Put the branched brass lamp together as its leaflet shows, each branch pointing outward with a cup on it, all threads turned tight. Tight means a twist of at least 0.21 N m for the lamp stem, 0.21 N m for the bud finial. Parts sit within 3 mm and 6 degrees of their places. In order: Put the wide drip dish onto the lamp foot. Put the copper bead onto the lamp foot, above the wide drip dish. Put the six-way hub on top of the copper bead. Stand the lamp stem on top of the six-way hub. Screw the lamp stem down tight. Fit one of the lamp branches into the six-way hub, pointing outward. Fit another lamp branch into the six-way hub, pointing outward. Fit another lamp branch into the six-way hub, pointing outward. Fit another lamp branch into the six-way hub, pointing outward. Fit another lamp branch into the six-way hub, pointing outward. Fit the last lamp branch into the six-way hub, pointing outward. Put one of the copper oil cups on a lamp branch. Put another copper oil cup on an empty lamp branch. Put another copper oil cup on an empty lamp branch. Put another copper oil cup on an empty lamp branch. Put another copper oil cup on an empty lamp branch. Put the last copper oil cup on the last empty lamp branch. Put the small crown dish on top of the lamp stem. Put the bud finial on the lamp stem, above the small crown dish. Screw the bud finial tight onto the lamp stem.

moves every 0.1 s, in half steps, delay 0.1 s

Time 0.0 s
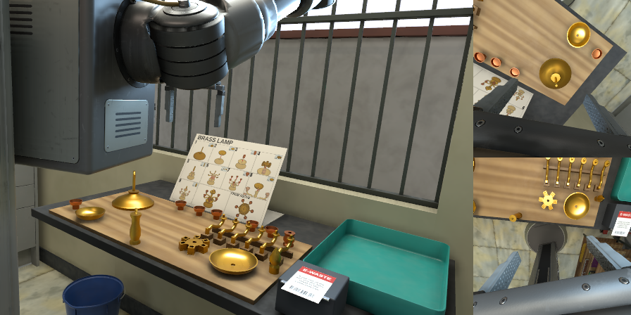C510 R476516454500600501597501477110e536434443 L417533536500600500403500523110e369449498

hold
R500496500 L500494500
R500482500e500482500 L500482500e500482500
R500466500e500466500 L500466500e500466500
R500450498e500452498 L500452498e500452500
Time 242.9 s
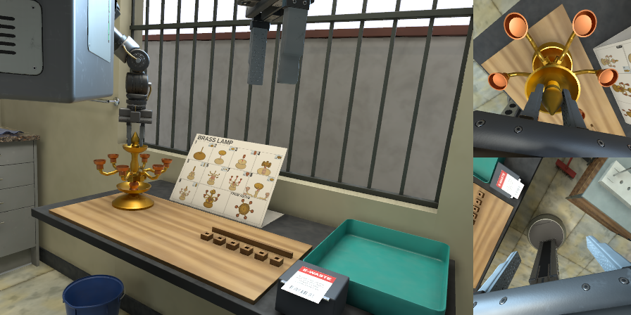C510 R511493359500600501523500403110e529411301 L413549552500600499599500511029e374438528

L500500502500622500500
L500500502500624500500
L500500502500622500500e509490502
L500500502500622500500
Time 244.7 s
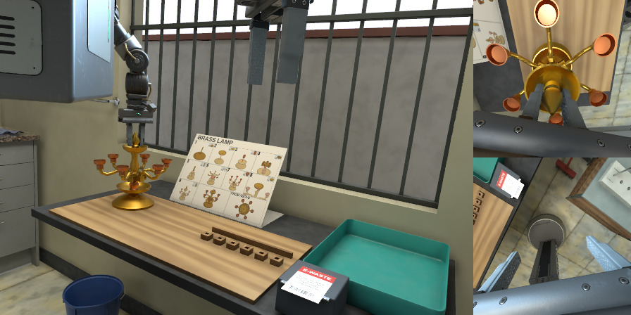C510 R511493359500600501523500403110e529411301 L413549552500600500423500436029e382431529

hold
hold
hold
L500498498500474500500
L500498498500428500500e487510497
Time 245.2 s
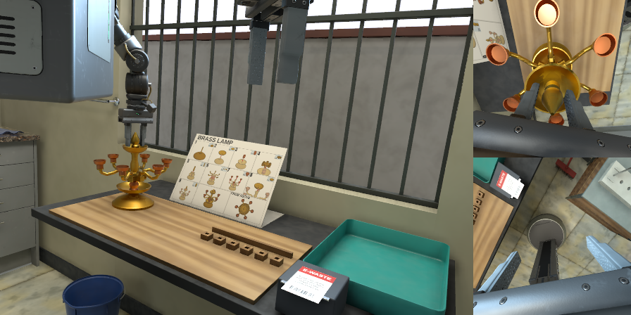C510 R511493359500600501523500403110e529411301 L413549552500600500423500436042e381431529

L500500500500392500500
L502500500500380500500
L500500500500376500500
L500500500500378500500
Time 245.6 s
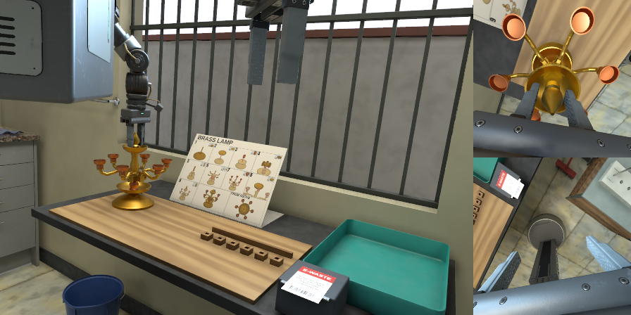C510 R511493359500600501523500403110e529411301 L413549552500600500476500403042e379433529

L500500500500378500500e485514498
L500500498500378500500
L500500500502378500500
L498500500500376502500
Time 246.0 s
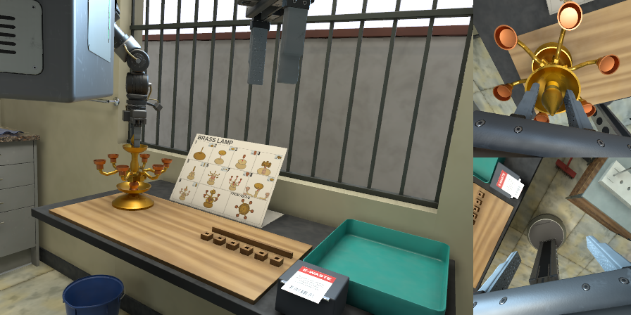C510 R511493359500600501523501403110e529411301 L413549552500600500557500418042e377435528

L500498500500376500500
L500498500500376500500e487516497
L500500500500376500500
L500500500500376500500
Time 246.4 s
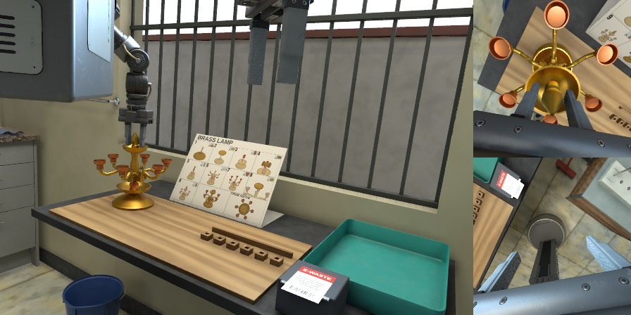C510 R511493359500600501523500403110e529411301 L413549552500600500599500490042e375437528

L500500498500378500500
L500500498500378500500
L500500498500378500500e489516497
L502498500500378500500
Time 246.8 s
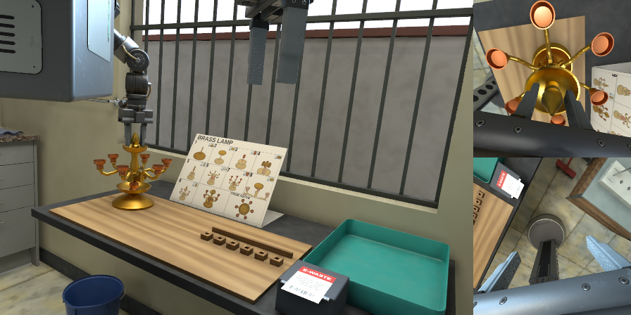C510 R511493359500600501523500403110e529411301 L413549552500600500573500569042e373439527

L502498500500376500500
L500500500498376500500
L500500500500378500500e489516497
L500500500500378500500
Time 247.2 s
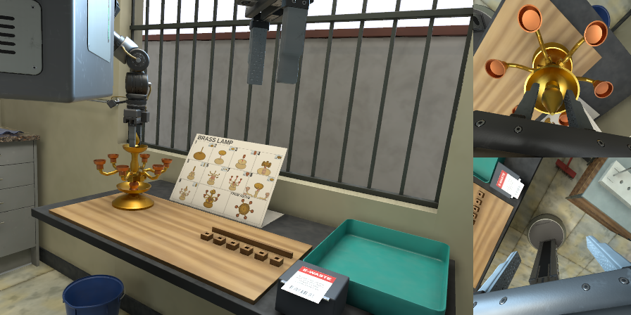C510 R511493359500600501523500403110e529411301 L413549552500600500495500600042e371442527

L500500500500402500500
L500500500500446500500
hold
hold
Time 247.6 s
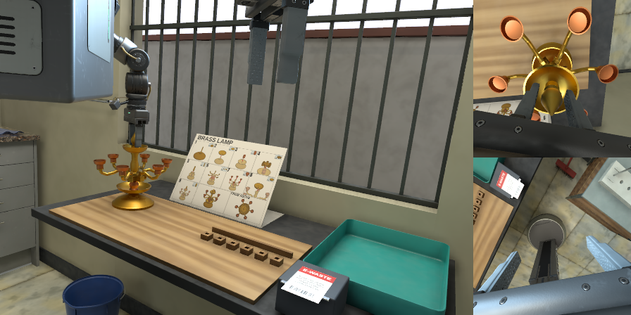C510 R511493359500600501523500403110e529411301 L413549552500600500436500577042e370444526

hold
L500500498500500500460
L500500498500500500460
L500500500500500500461
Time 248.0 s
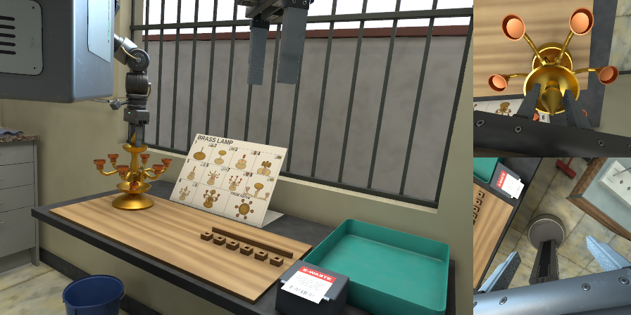C510 R511493359500600501523500403110e529411301 L413549552500600500435500576031e370444526

hold
L500500500500526500500
L500500500498572500500
L500500500498608500500e509492504
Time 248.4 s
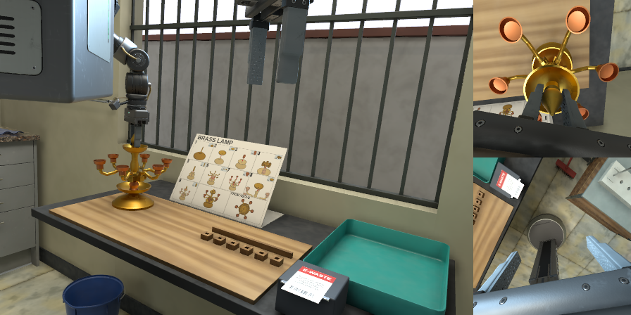C510 R511493359500600501523500403110e529411301 L413549552500600500445500583029e370444526

L500500500500622500500
L500500500500622500500
L500500500500624500500
L500500500500622500500e504492501
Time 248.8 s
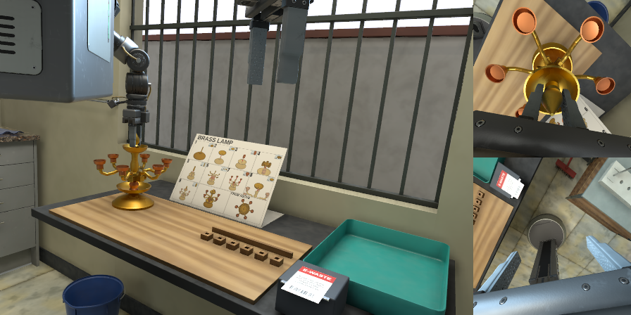C510 R511493359500600501523500403110e529411301 L413549552500600500525500597029e372441527

L500500500500624500500
L500500500500622500500
L500500500500624500500
L500500500500622500500
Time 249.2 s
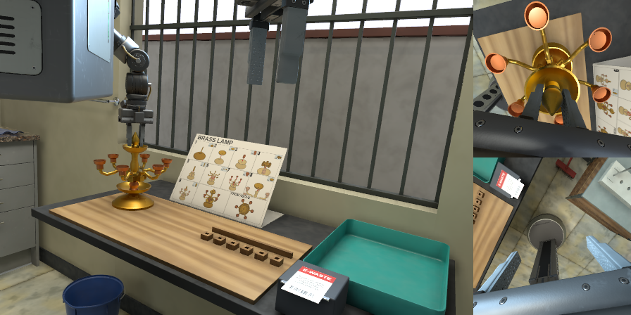C510 R511493359500600501523500403110e529411301 L413549552500600500589500545029e373439527

L500500500500624500500e511492503
L500500500500626500500
L500500500500624500500
L500500500500622500500e509492502
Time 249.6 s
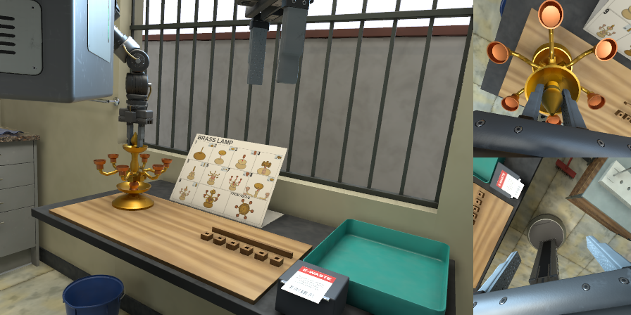C510 R511493359500600501523500403110e529411301 L413549552500600500592500461029e376437528

L500500500500622500500
L500500500500624500500
L500500500500624500500
L500500500500624500500e509490502
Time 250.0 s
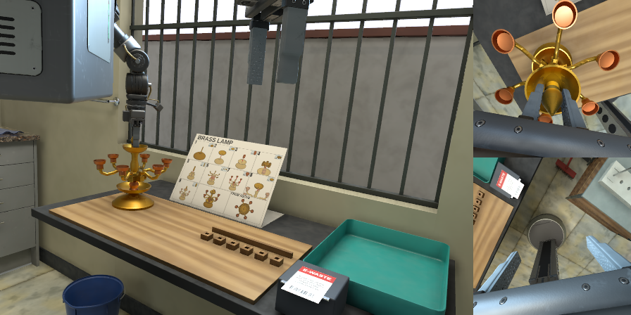C510 R511493359500600501523500403110e529411301 L413549552500600500532500405029e378435528

L500500500500624500500
L500500500500624500500
L500500500500622500500
L500500500500600500500
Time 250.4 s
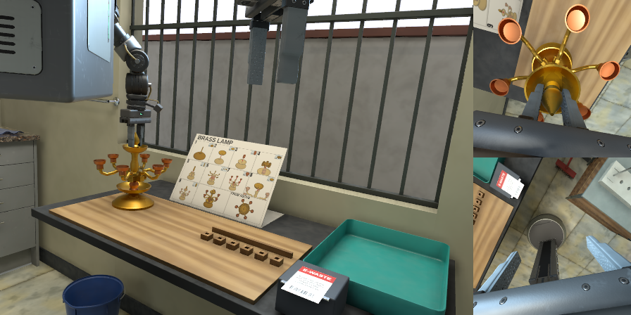C510 R511493359500600501523500403110e529411301 L413550552500600500449500414029e380432529

L500500500500552500500
L500500500500516500500
hold
hold
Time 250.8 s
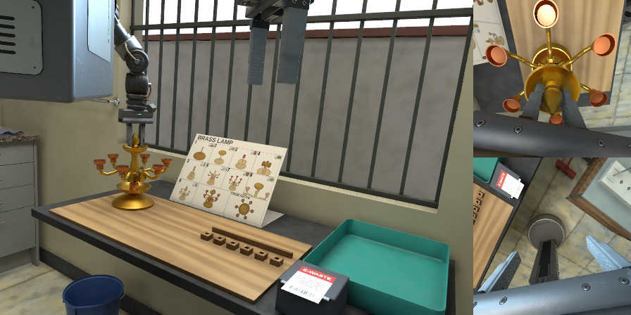C510 R511493359500600501523500403110e529411301 L413550552500600500423500436029e382431529

L500500500500500500513
hold
hold
hold
L500500500500492500500e491506498
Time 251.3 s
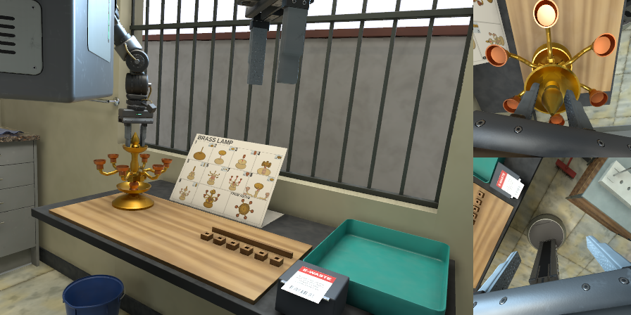C510 R511493359500600501523500403110e529411301 L413550552500600500423500437042e382431529

L500498500500452500500
L500498500500410500500
L498500499500384500500
L500500498500378500500
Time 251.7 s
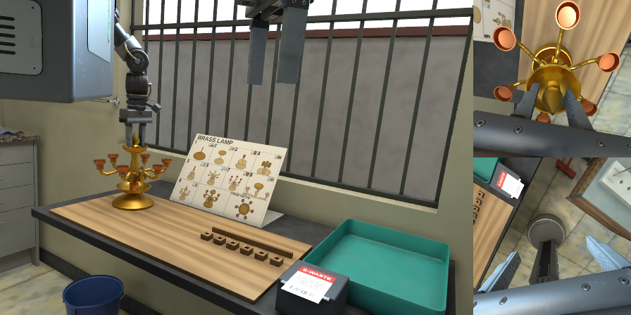C510 R511493359500600501523500403110e529411301 L413549552500600500454500411042e380432529

L500500500500378500500e489512499
L500500500500378500500
L500500500500378502500
L500500500500376502500e489512499
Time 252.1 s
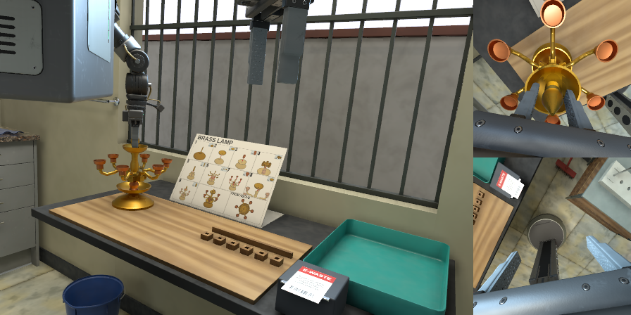C510 R511493359500600501523500403110e529411301 L413550552500600500536500407042e378434528

L500500500500378500500
L500500500500380500500
L500498498500378500500e487514497
L500498498500380500500
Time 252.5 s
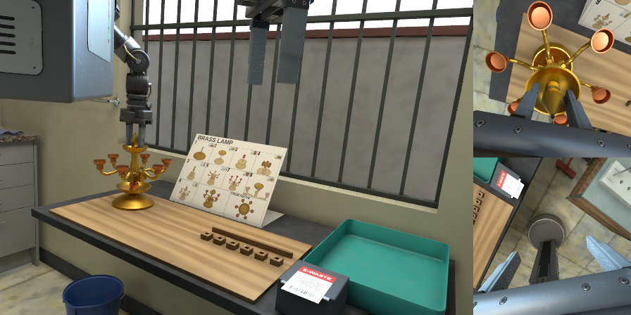C510 R511493359500600501523500403110e529411301 L413550552500600499594500465042e376436528

L500500500500378500500
L500500500500378502500
L500500500500378502500e491514498
L500500500500380500500
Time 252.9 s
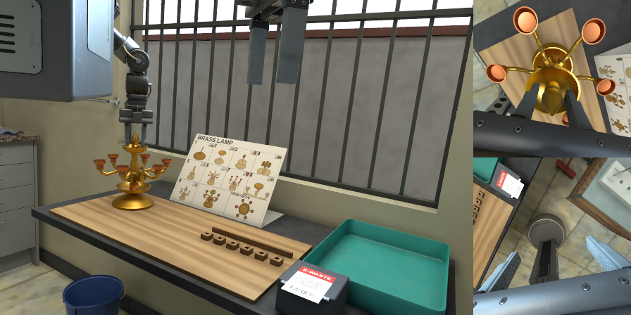C510 R511493359500600501523500403110e529411301 L413549552500600500588500548042e374439528

L500500500500380500500
L500500498500378500500
L500500498500378500500e489516497
L500500498500378500500
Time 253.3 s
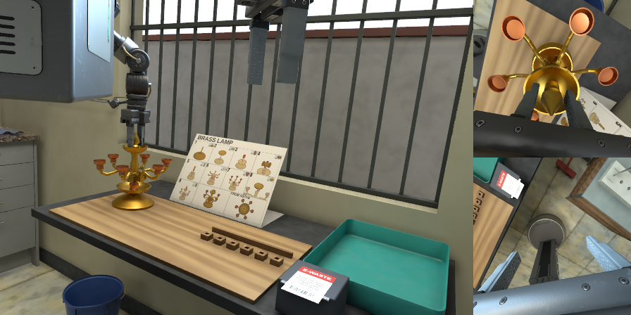C510 R511493359500600501523500403110e529411301 L413550552500600500523500597042e372441527

L502498500500380500500
L500500500500380500500
L500500500500380500500e489514497
L500500500500378500500
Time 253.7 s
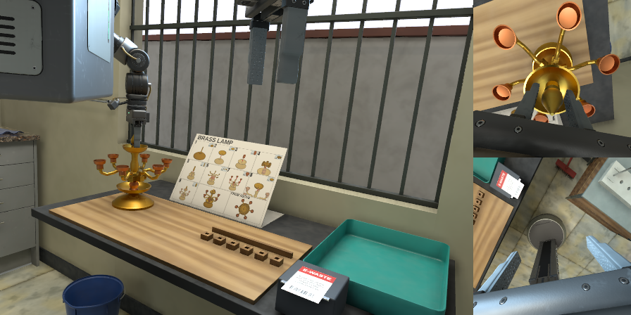C510 R511493359500600501523500403110e529411301 L413550552500600500442500582042e370443527

L500500500500378500500
L500500500500384500500
L500498500500426500500
L500498500500470500500
